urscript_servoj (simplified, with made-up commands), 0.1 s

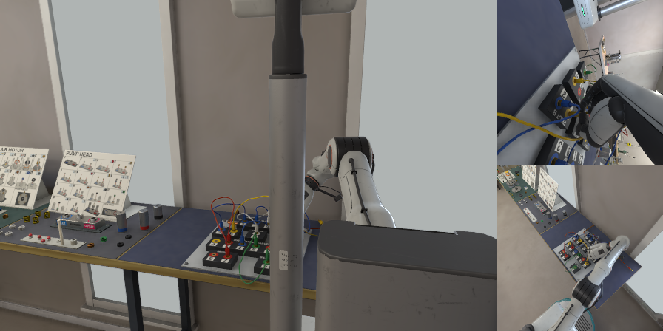R joints -12 55 59 -98 -120 38, 629 306 908, 7 62 -78, -100 10 -1, 0, tips 18 58 150, 26 79 157, 9 62 100, -14 58 90, -30 56 81. Torso joints 500. Base. Camera -566 70 1477, 93 26 -26, 27 -96 -2
servoj([-0.2167, 0.9604, 1.0338, -1.7095, -2.0860, 0.6670])
rq_move(255)
set_thumb([0.018, 0.058, 0.150])
set_index([0.026, 0.079, 0.157])
set_middle([0.009, 0.062, 0.100])
set_ring([-0.014, 0.058, 0.090])
set_little([-0.030, 0.056, 0.081])
set_torso([0.500])
set_base([0.000, 0.000, 0.0000])

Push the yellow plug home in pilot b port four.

servoj([-0.2169, 0.9830, 1.0243, -1.7089, -2.0850, 0.6623])
set_thumb([0.025, 0.064, 0.151])
set_index([0.028, 0.071, 0.153])
set_ring([-0.014, 0.058, 0.088])
set_little([-0.029, 0.057, 0.080])
set_torso([0.499])
set_base([0.000, 0.000, 0.0001])
